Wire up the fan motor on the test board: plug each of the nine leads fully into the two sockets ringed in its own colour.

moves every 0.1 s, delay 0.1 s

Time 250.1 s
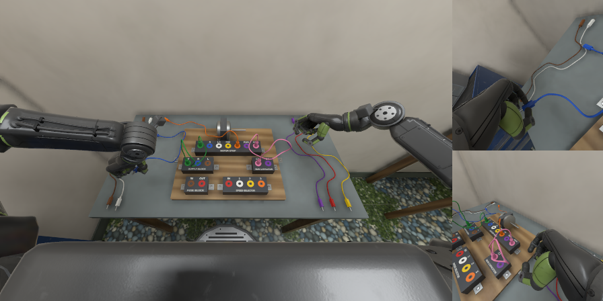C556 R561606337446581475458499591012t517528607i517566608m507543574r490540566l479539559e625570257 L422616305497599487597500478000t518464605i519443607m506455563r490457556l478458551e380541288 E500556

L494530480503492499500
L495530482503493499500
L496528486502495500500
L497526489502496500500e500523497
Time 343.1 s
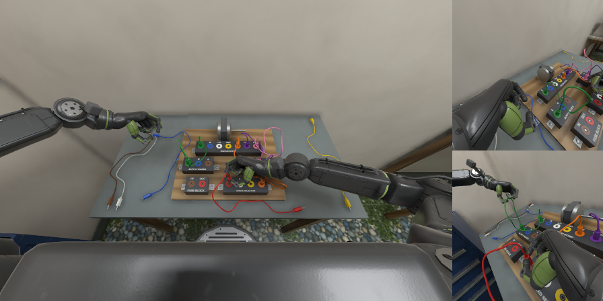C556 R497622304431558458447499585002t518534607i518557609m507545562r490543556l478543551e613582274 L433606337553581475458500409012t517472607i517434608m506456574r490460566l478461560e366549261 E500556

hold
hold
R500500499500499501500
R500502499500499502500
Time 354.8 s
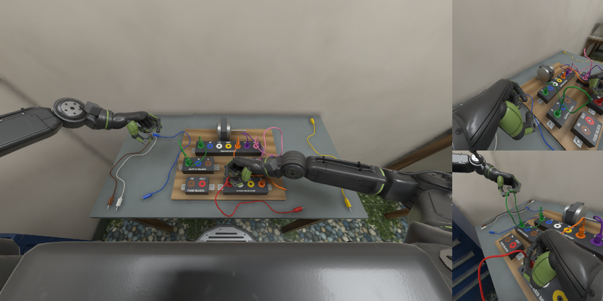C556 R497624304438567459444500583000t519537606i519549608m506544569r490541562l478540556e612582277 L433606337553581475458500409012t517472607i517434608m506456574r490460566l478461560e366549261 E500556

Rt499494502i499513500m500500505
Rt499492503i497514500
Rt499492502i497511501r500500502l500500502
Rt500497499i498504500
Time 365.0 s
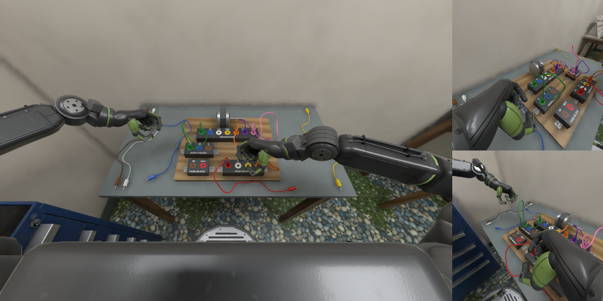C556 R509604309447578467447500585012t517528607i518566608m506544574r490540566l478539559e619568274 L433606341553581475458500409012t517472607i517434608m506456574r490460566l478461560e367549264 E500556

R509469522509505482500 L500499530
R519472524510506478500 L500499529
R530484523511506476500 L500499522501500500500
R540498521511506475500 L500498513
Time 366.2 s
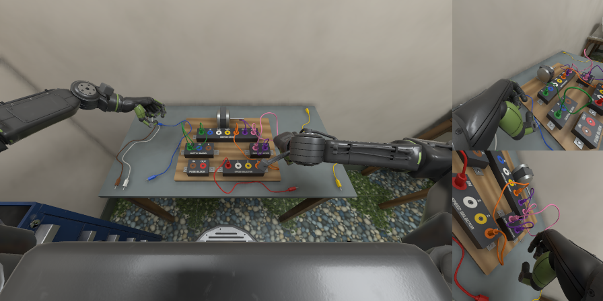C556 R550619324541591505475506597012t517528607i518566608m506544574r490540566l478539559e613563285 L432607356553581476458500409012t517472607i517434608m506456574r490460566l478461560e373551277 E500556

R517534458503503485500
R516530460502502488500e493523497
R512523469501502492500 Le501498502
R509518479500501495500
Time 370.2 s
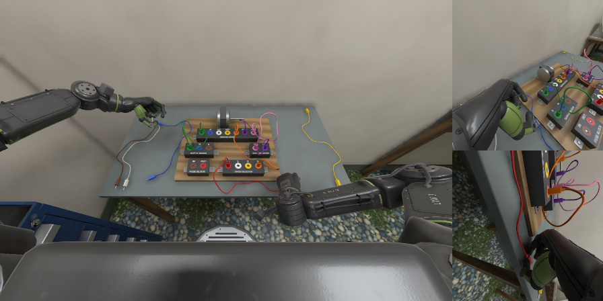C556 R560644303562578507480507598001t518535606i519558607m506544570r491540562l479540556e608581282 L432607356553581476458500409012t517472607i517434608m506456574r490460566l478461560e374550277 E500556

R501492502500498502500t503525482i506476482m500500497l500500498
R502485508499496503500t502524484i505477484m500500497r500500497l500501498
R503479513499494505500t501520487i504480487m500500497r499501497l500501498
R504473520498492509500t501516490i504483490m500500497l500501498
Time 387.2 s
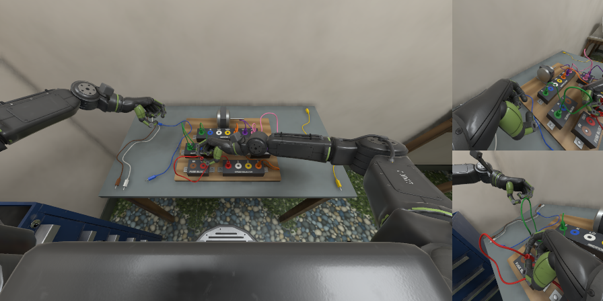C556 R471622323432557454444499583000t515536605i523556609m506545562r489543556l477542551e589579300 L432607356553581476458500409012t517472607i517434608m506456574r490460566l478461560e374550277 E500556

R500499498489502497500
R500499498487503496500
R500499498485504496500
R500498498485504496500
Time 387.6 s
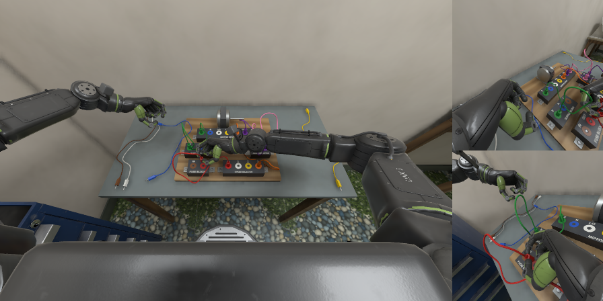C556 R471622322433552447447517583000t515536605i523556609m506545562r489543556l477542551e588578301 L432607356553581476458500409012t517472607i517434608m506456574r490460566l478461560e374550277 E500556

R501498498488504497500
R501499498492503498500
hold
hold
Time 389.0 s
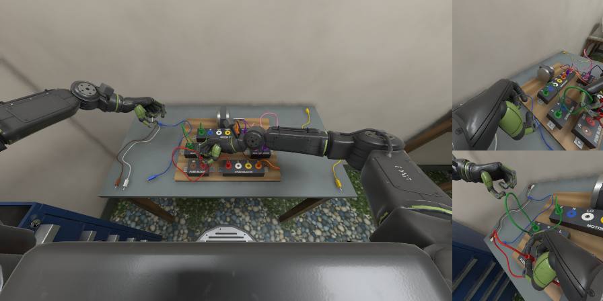C556 R471622322432546443452532582000t515536605i523556609m506545562r489543556l477542551e586577302 L432607356553581476458500409012t517472607i517434608m506456574r490460566l478461560e374550277 E500556

R501505499500501502500
R501504499
R501503499
R501503499
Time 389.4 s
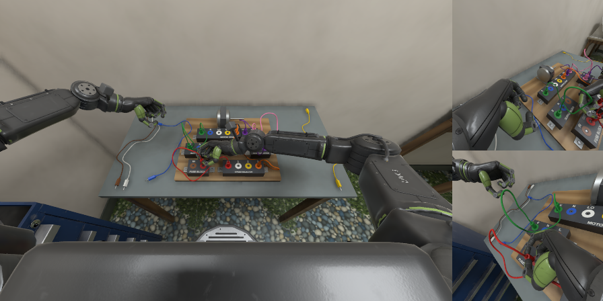C556 R471624322430544443452531582000t515536605i523556609m506545562r489543556l477542551e586580301 L432607356553581476458500409012t517472607i517434608m506456574r490460566l478461560e374550277 E500556

R500502499
R501501499
R501502499
R501502499501500499500
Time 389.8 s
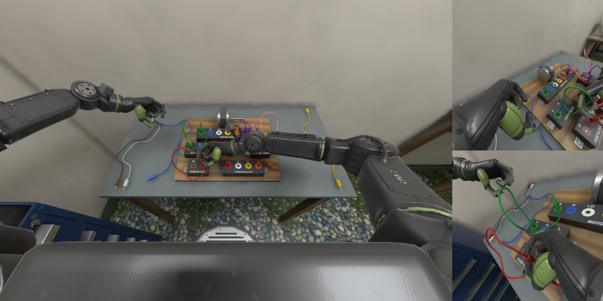C556 R471626322430544443452531582000t515536605i523556609m506545562r489543556l477542551e586581301 L432607356553581476458500409012t517472607i517434608m506456574r490460566l478461560e374550277 E500556

R500501499e498495504
R501501499501500499500t504514493i498486491e499495503
R501499499500500500500e499501500
Rt505516491i500483488
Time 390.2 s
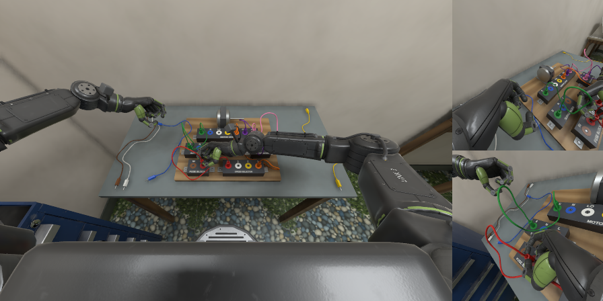C556 R471627322431545444453531583000t515536605i522556609m506545562r489543556l477542551e586579302 L432607356553581476458500409012t517472607i517434608m506456574r490460566l478461560e374550277 E500556

hold
Rt506517491
hold
hold
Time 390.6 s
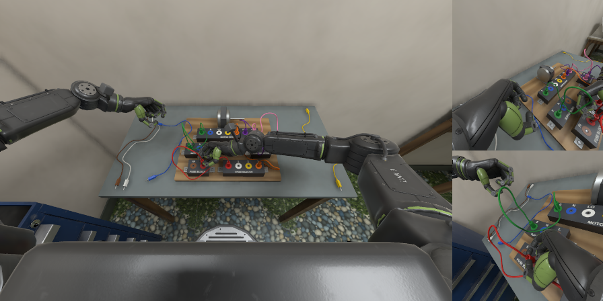C556 R471626322431545443452530582001t513536606i519557609m506545562r489543556l477542551e586580301 L433607356553581476458500409012t517472607i517434608m506456574r490460566l478461560e374550277 E500556

Rt507518490i504481487
Rt508520488i505479485
Rt508522487i505478483
R502502498t508525483i506475479
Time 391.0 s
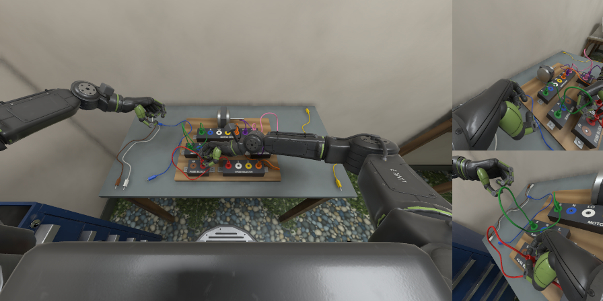C556 R471626322431545443452530582001t512536606i519557610m506545562r489543556l477542551e586580301 L433607356553581476458500409012t517472607i517434608m506456574r490460566l478461560e374550277 E500556

R503504497501500498500t508526482i506474478
R504506497502500496500t509526482
R503505498503500495500
R503505499502500496500
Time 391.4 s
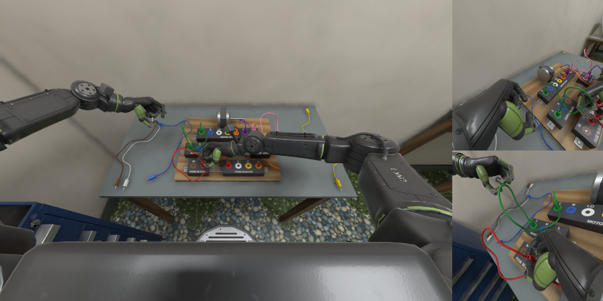C556 R471627322432547444453530583000t512536605i519557609m506545562r489543556l477542551e586579302 L432607356553581476458500409012t517472607i517434608m506456574r490460566l478461560e374550277 E500556

hold
hold
hold
hold
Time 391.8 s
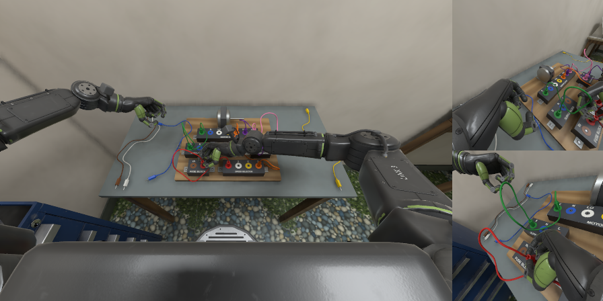C556 R471628322433550445454530584000t512537605i519557610m506545562r489543556l477542551e586577303 L433607356553581476458500409012t517472607i517434608m506456574r490460566l478461560e374550277 E500556

hold
hold
R501499499500500500500
hold
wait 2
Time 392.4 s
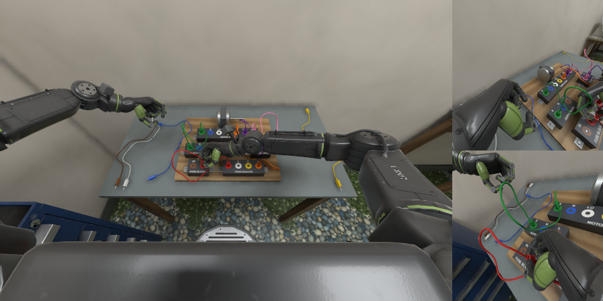C556 R471627321433550445454530583000t512537605i519557610m506545562r489543556l477542551e585577303 L433607356553581475458500409012t517472607i517434608m506456574r490460566l478461560e374550277 E500556

R501499499
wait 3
Rt509525483i505474478m500500501
Rt508518490i503481485m500499503r500499502l501498502
Rt506504498i500496494m500498507r501498506l502497504
Rt506494503i499506498m500500508r500499506l501498506
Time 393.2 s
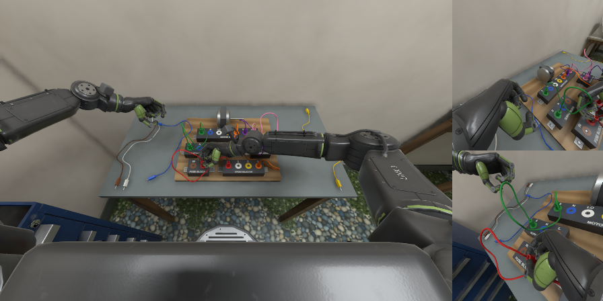C556 R471627321433550445454530583000t512537605i519557610m506545563r489543556l478542551e585577303 L432607356553581476458500409012t517472607i517434608m506456574r490460566l478461560e374550277 E500556

Rt506493503i498507498m500500506r500499504
Rt505493503i499506499m500500502r500500502l500500502
Rt502497500i499503500m500500502r500500503l500500502
Rt500500499i500500501m500500502r500500503
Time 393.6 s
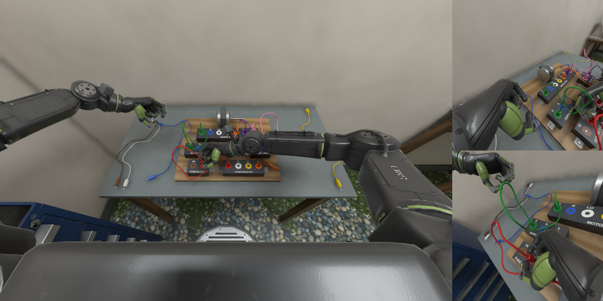C556 R471627321433550445454530583009t518530608i518564607m506544571r490541562l478540557e585577303 L432607356553581476458500409012t517472607i517434608m506456574r490460566l478461560e374550277 E500556

Rr500499504
R502501499502499499500t499501499i500499500m500500502r500499504l501500501
R503502499504499499500r500499503l501500501
R503498498509498500500r500499502
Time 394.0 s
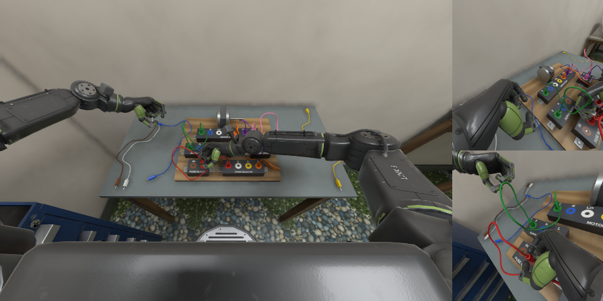C556 R471628321434551445453529584009t518530607i518564608m506544573r490540567l478539558e585577303 L432607356553581476458500409012t517472607i517434608m506456574r490460566l478461560e374550277 E500556

R501493498514498500500
R500490498517498500500r500500499
R500491498516498501500
R500493498513498501500r500500498
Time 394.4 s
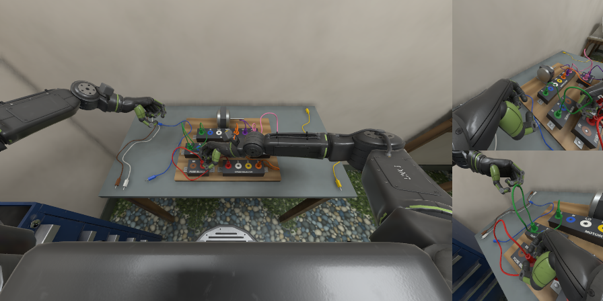C556 R471626322436561454451513586009t518530606i518564608m506544574r490540568l479539559e587576302 L432607356553581476458500409012t517472607i517434608m506456574r490460566l478461560e374550277 E500556

R500494498509499501500
R500496499505499500500r500500499
hold
R501499499500500500500
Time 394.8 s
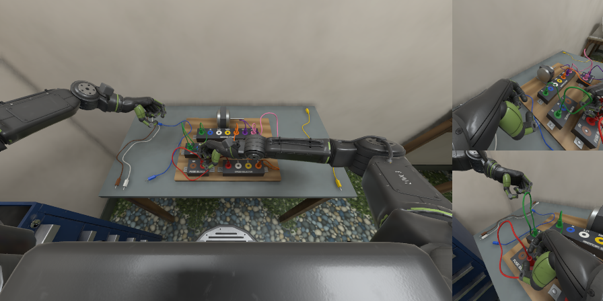C556 R471624322436567462449500586009t518530606i518564608m506544574r490540567l479539559e588580300 L432607356553581476458500409012t517472607i517434608m506456574r490460566l478461560e374550277 E500556

hold
Rt500505500i501495500
hold
Ri501495500
Ri500495500
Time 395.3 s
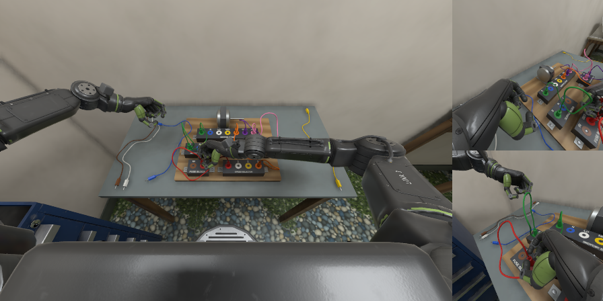C556 R471624322436567462449500586004t518534606i518561608m506544574r490540567l479539559e588579300 L432607356553581476458500409012t517472607i517434608m506456574r490460566l478461560e374550277 E500556

Rt500501500i500495500
Rt500501500i500495500
Rt500502500i501495500
Rt500503500i500500499
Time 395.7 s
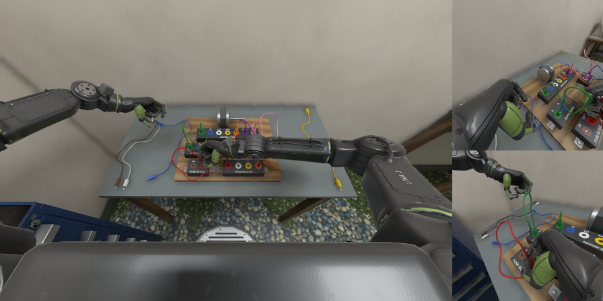C556 R471624322436567462449500586000t518536606i519555608m506544574r490540567l479539559e588579300 L432607356553581476458500409012t517472607i517434608m506456574r490460566l478461560e374550277 E500556

Rt500503500i500501499
Rt500504500
Rt500504500
Rt500504500
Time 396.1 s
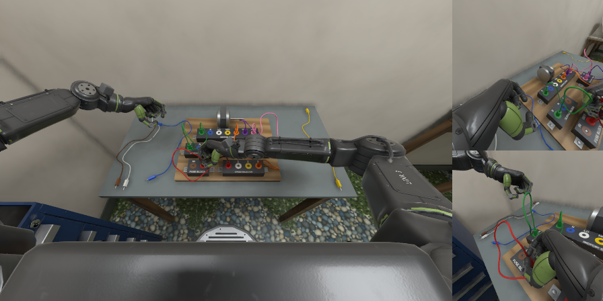C556 R471624322436567462449500586000t518539606i519556608m506544574r490540567l479539559e588579300 L432607356553581476458500409012t517472607i517434608m506456574r490460566l478461560e374550277 E500556

Rt500499500
Rt501507495i502491495m500499498r500501498l500500499
Rt502513491i503486491m500500497r500500497l500500497
Rt502515490i503485490m500500497r500500497
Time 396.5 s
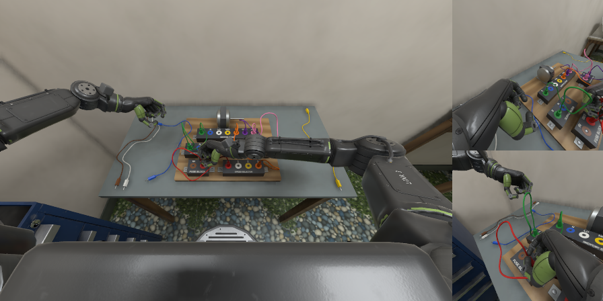C556 R471624322436567462449500586000t518540606i519556608m506544574r490540566l479539559e588579300 L432607356553581476458500409012t517472607i517434608m506456574r490460566l478461560e374550277 E500556

Rt501513492i502488492m500500497r500500497
Rt501509495i502491495m500500497r500500497l501501498
Rt500506497i501494497m500500497r500500497l501501498
R501500499t499502499i499497499m500500497l500501498
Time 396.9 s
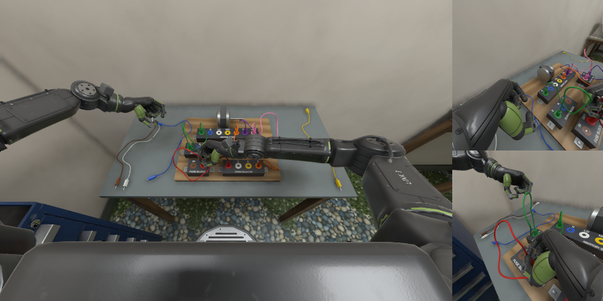C556 R471624322436567462449501586000t519542605i520555607m506544570r490540562l479540556e588579300 L432607356553581476458500409012t517472607i517434608m506456574r490460566l478461560e374550277 E500556

R500501499m500500499r500501499
R501503499l500500501
R501506499m500500502r500501501
R502508499l500499502
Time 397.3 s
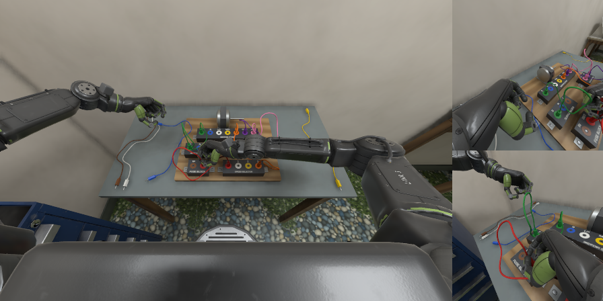C556 R471624322436566462449500586000t518541606i519555607m506544567r490540560l478541554e588580300 L432607356553581476458500409012t517472607i517434608m506456574r490460566l478461560e374550277 E500556

R502510499m500500502r500500502
R502511499
R502512499m500500502l501500501
R502511499
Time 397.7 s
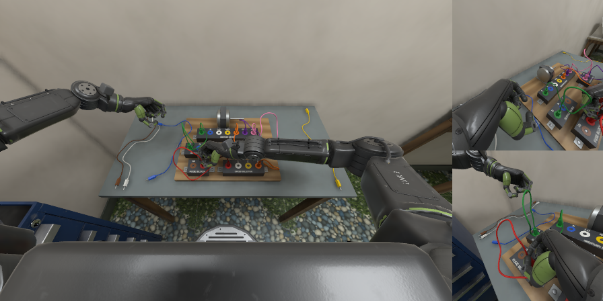C556 R471626322435566462449500586000t519541605i519554607m507544569r490541562l478540556e588580300 L432607356553581476458500409012t517472607i517434608m506456574r490460566l478461560e374550278 E500556

R502513498
R503515498
R503516499
R503518499
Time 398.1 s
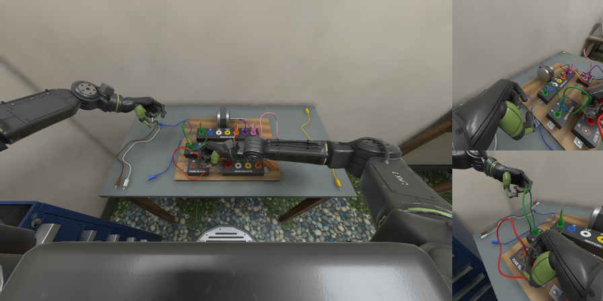C556 R471627323435566463449499586000t520541603i519555607m507544571r490541563l479540557e587581300 L432607357553581476458500409012t517472607i517434608m506456574r490460566l478461560e374551278 E500556

R503519499
R501499500499500499500
R502499500
hold
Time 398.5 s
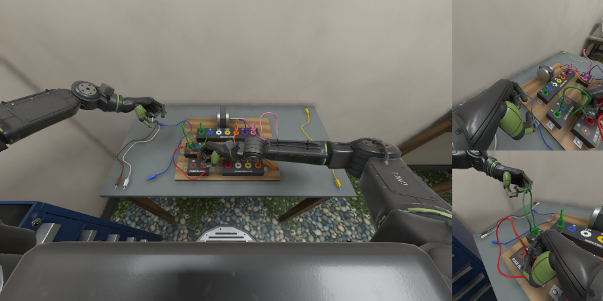C556 R471627323435567463449499586000t520541604i519556608m507544571r490541563l479540557e587581301 L432607357553581476458500409012t517472607i517434608m506456574r490460566l478461560e374551278 E500556

Ri501496498
hold
hold
R501499499500500500500
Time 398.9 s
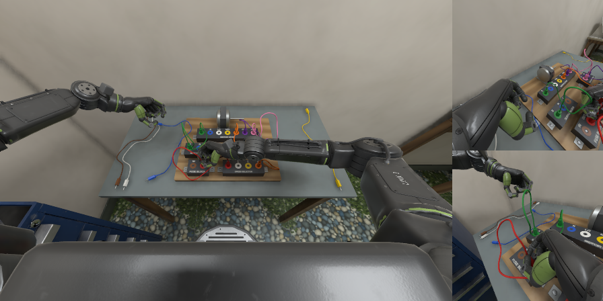C556 R471626322435566462449499586000t520541605i519555608m507544571r490541563l479540557e588581300 L432607356553581476458500409012t517472607i517434608m506456574r490460566l478461560e374550277 E500556

hold
hold
hold
R501499499
hold
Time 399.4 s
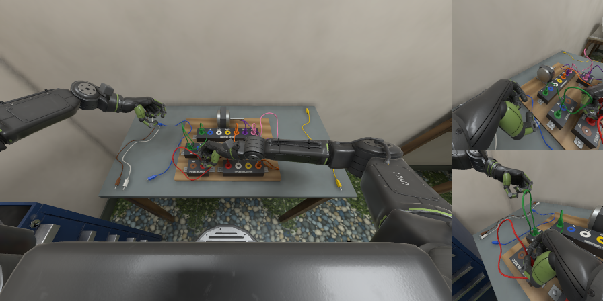C556 R471626322435566462449499586000t519541605i519555609m507544571r490541563l479540557e588581300 L432607356553581476458500409012t517472607i517434608m506456574r490460566l478461560e374550277 E500556

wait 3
Rt498500500i500498498m500500501r500500501l500500501
Rt498493501i499504499m500500502r500500502l500500502
Rt498488502i499509499
Rt499488503i499510500m500500502r500500502
Rt500492502i499507500l500499501
Rt500497499
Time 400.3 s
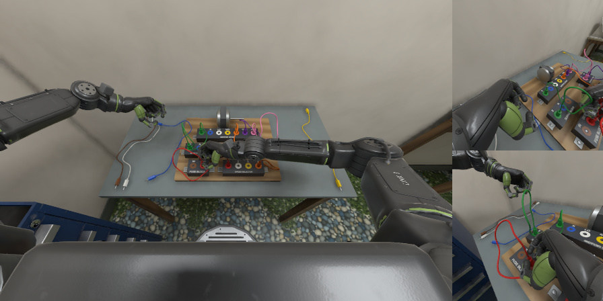C556 R471626322435566462449499586007t517531607i518563608m507544573r490541565l479540559e588581299 L432607356553581476458500409012t517472607i517434608m506456574r490460566l478461560e374550277 E500556

hold
Rt500500499
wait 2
R501498499
R502497498500501499500
R505491500
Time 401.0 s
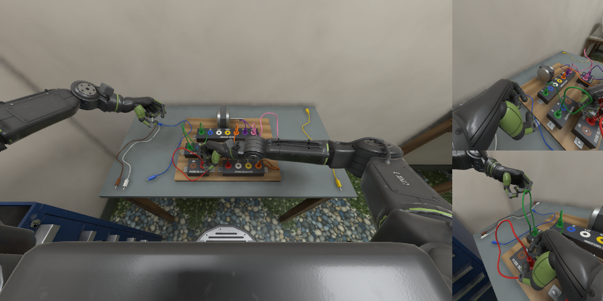C556 R471626322435566462449499586012t518528606i517566608m507544574r490541565l479539559e588581299 L432607356553581476458500409012t517472607i517434608m506456574r490460566l478461560e374550277 E500556

R508482502
R513471505500502498500
R518463507501505496500
R524457509503510493500
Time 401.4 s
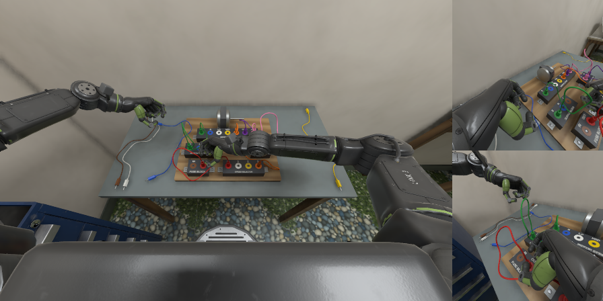C556 R474619323436567464451500587012t518528606i517566608m507544574r490541565l479539559e591577300 L432607356553581476458500409012t517472607i517434608m506456574r490460566l478461560e374550277 E500556

R530453511504515490500e518475497
R536455513504518487500e516469499
R542459515504521485500e514467499
R549468515503522484500e514468496
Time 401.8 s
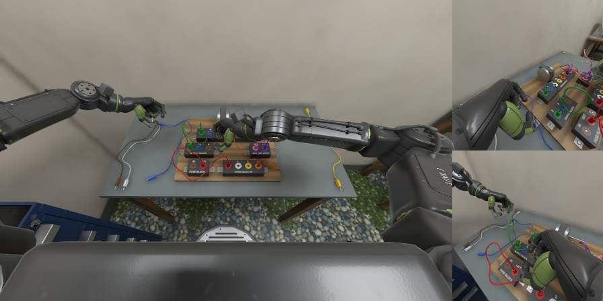C556 R487600329440578480470501595012t518528606i517566608m507544574r490541565l479539559e599566298 L432607356553581476458500409012t517472607i517434608m506456574r490460566l478461560e373550277 E500556

R555477515501522484500e516471492
R561487511499521484500e518476487
R565494506498521484500e519483483
R568499502497521484500e518485481
